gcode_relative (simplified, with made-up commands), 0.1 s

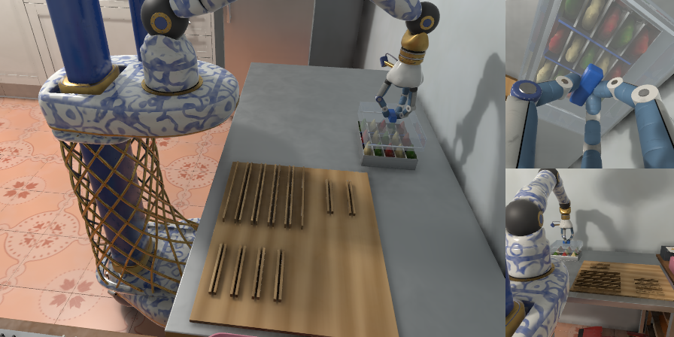R 659 48 117, -3 -1 -100, 100 -1 -3, 12, tips 0 -19 146, 7 9 142, -7 9 142. Base. Camera 370 -941 629, -8 80 -60, 99 11 2

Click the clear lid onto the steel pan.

G91 G1 X-0.3 Y0.0 Z-8.2 A0.0 B0.3 C0.0 S0.0
